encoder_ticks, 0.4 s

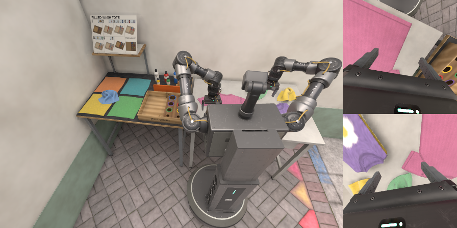R joints 124 43 -124 111 -73 20 153, 491 -337 951, 0 0 -100, 0 100 0, 110. L joints 121 11 -111 131 -60 14 -153, 375 94 927, 0 0 -100, 0 100 0, 110. Torso joints 649. Base. Camera -506 310 1855, 67 7 -74, 4 -100 -6
3464,2540,638,3311,1219,2271,3793,110,3421,2178,784,3536,1368,2205,312,110,649,0,0,2048

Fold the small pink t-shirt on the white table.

3465,2533,649,3348,1225,2266,3756,106,3417,2190,778,3517,1361,2210,375,106,649,0,0,2048
